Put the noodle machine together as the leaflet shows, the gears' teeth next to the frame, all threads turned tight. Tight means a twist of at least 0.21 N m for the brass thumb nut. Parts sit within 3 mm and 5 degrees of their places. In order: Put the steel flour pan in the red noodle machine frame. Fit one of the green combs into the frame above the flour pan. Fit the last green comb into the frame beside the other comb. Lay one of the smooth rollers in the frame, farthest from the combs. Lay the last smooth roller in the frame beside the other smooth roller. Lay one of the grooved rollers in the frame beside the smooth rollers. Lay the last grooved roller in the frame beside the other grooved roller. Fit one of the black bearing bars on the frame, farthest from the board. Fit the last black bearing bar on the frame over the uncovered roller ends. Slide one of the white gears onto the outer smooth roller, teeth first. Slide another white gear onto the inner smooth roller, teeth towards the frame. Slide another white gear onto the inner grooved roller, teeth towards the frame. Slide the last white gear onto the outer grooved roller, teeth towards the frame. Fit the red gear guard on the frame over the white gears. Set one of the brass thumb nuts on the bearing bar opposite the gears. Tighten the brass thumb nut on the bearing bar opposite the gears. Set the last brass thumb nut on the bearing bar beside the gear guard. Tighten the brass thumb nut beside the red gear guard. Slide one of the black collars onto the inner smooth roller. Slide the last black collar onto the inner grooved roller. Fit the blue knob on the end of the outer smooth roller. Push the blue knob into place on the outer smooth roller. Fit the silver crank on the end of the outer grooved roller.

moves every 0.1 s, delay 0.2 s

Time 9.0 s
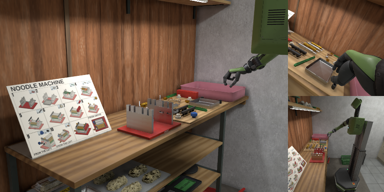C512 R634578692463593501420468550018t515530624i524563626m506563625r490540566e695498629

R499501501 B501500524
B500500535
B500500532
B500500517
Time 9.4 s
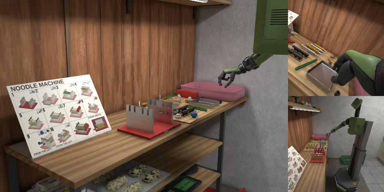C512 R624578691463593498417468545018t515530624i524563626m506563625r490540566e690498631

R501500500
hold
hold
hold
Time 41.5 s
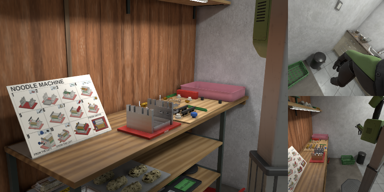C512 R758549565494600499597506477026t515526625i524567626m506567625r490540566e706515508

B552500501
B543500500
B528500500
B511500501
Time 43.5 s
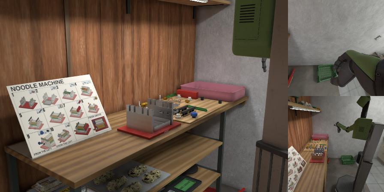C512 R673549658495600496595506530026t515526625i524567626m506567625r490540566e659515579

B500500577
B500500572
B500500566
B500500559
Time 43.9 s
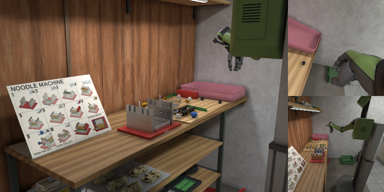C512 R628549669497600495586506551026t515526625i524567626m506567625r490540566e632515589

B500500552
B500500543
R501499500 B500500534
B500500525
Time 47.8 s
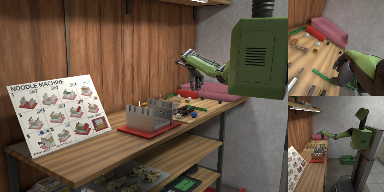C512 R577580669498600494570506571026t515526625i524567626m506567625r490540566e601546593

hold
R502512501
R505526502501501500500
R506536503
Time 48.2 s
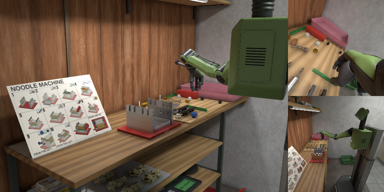C512 R577581669498600494570506571026t515526625i524567626m506567625r490540566e601546593

R506538503
R505535503501500501500
R505530502
R503526501501500501500
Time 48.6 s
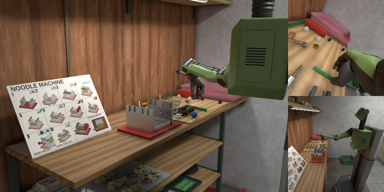C512 R579595670498600495570505571026t515526625i524567626m506567625r490540566e602549591

R501523500500500501500
R500519500500500501500
R500514500500500501500
R500507500
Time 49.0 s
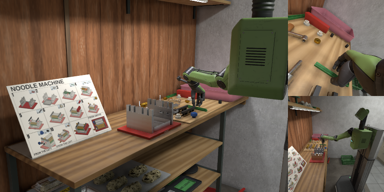C512 R581606671497600495570506571026t515526625i524567626m506567625r490540566e601552590

R500502500
hold
Rt500506500i500495500m500496500
Rt500507500i500494500m500495500
Rt500507500i500494500m500495500
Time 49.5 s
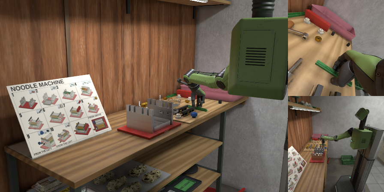C512 R581609671496600495570506571026t515526625i524567626m506567625r490540566e600552589

Rt500506500i500494500m500495500
Rt500505500i500494500m500495500
Rt500501500m500495500
Rt501505498i499497499m500498499
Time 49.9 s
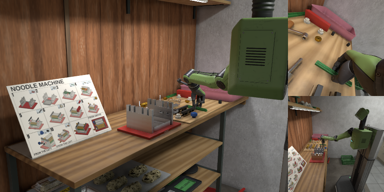C512 R581609671496600495570506571013t515534625i524561626m506561625r490540566e600552589

Rt501512496i499495498m500497498r500500498
Rt502518494i499494497m500495497r500500497
Rt502516495i499493497r500500497
Ri498492497m499493497r500500497
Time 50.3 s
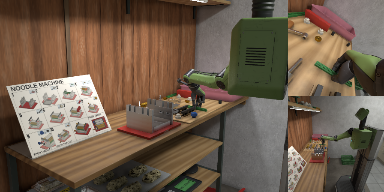C512 R581609671496600495570506571010t515534625i524559626m506560625r490540565e600552589

Rr500500497
Rr500500497
hold
Rr500501497
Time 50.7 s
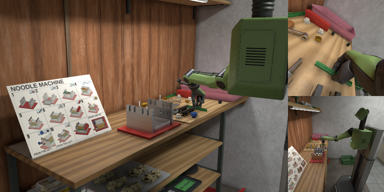C512 R581609671496600495570506571009t515535624i524559626m506560625r490540561e600552589

R500498500
R499487500500500499500
R499474500501500498500r500501499
R500463500501500498500
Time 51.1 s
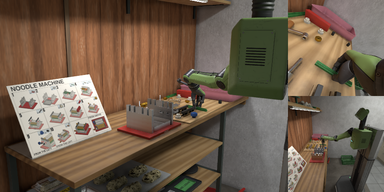C512 R580608671496600495570506571009t515535624i524559626m506560625r490541557e600552589

R500457499500501498500
R499457500r499501499
R500461500499500499500
R500469499
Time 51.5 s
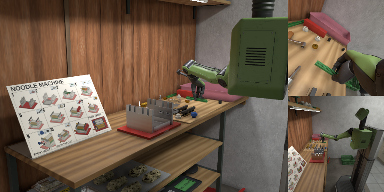C512 R580593671499600496571504570009t515535624i524559626m506560625r490542557e603550591

R500476499
R500487500
hold
R500500500
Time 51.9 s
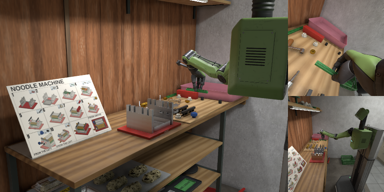C512 R580580671499600496571504571009t515535624i524559626m506560625r489543556e603546593

hold
hold
R485501495500493500500
R469503490501485500500
R455504484502478500500
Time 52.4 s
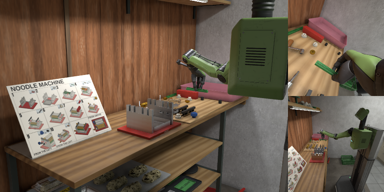C512 R580580671499600495570504571009t515535624i524559626m506560625r489543556e603545594

R446503478503473500500
R437502469504467501500
R431501461505464501500
R430498453506462501500
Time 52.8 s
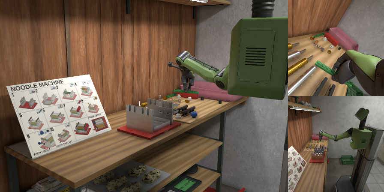C512 R560582663500600498542501591009t515535624i524559626m506560625r489543556e600552589

R432494447508462502500
R437489441510463504500
R444485438511465504500
R454482439511469505500
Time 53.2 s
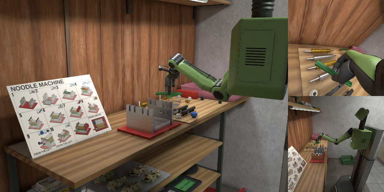C512 R532580643497600509488491599009t515535624i524559626m506560625r489543556e595563580

R462481442511472505500
R472481450511477505500
R480482458510482505500
R486484466508487505500
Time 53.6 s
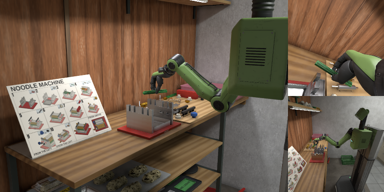C512 R514572619484596521448473581009t515535624i524559626m506560625r489543556e591574567

R491487474506490504500
R495493486
R497499494
hold
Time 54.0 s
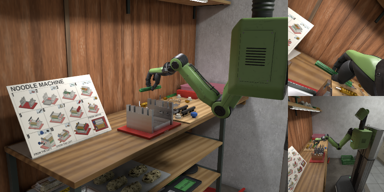C512 R509566607474592528437461567009t515535624i523559626m506560625r489543556e590578559

R500500500500500500500
B499500499
B490500492
R500500500 B475500478
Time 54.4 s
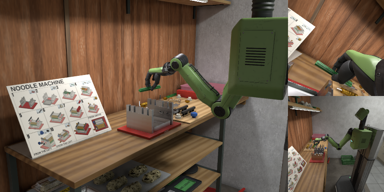C512 R508566606473592528436462567009t515535624i523559626m506560625r489543556e590579558

B462501465
R506496498 B456502459
B460501464
B473501477
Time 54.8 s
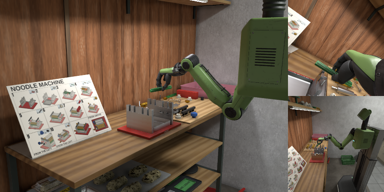C512 R528566607476592530441462571009t515535624i523559626m506560625r489543556e602579554

R495502501t501515495 B490500495
R494503502 B500500515
B502500536
R498500500 B501500552
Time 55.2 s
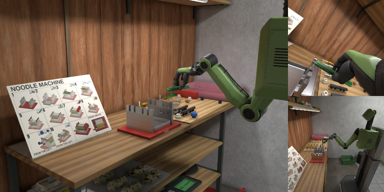C512 R544565605477592531445461574009t514535624i523559626m506560625r489543556e619579548

B500500559
R500499498 B500500559
B500500549
B500500533
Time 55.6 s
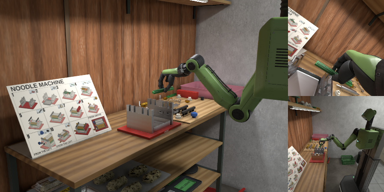C512 R522566592472592527435461565009t514535624i523559626m506560625r489543556e606579547

R501500500 B500500514
R503499500
hold
hold
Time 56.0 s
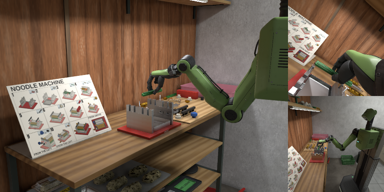C512 R511566584471592525429462559009t514535624i523559626m506560625r489543556e597579545

hold
hold
hold
hold
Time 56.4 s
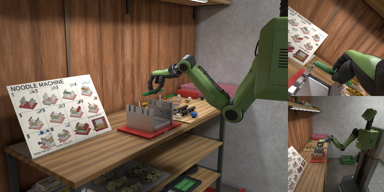C512 R512566584470592525430461560009t514535624i523559626m506560625r489543556e598579545

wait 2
R500511500499500499500
R500522501
R500525501499500499500
R500521501499500499500
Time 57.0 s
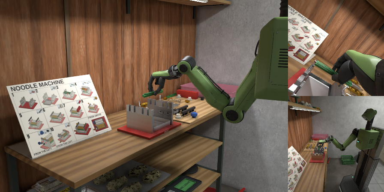C512 R512569584471593524429463560009t514535624i523559626m506560625r489543556e598579545

R499512500499500499500
Ri499492498m500492496
R500500500
hold
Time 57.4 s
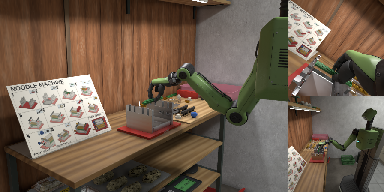C512 R512576585472593522429464560009t514535624i523559626m506560625r489543556e602581543

hold
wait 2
R500501499500500501500
R500502500
R500503500500501502500
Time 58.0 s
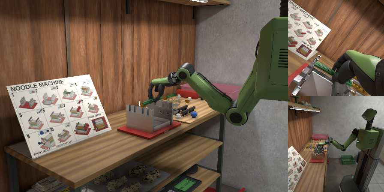C512 R512576585472593522429464560009t514535624i524559626m506559625r489543556e602581543

R500503500499501502500
R501504500
R500505500500500501500
R500506500
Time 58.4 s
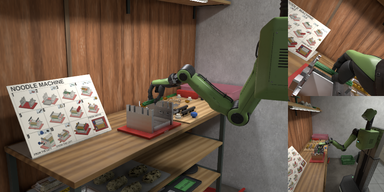C512 R512577585471593522430463561009t514535624i524559626m506559625r489543556e603582543

R500507500
R500507500
R500508500
R500509500499500499500
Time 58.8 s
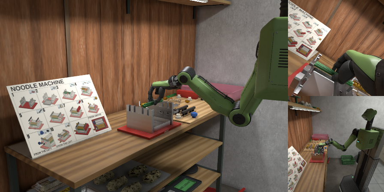C512 R512580585469593522430463561009t514535624i524559626m506559625r489543556e605582542

R500509500
R500509500
R500510499500499500500t503515495
R500511499
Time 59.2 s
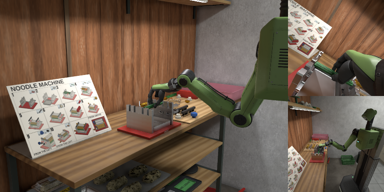C512 R512583585470593521430464561009t514535624i524559626m506560625r489543556e606583541

R500511500
R500512500499500499500
R500512500
R500511500
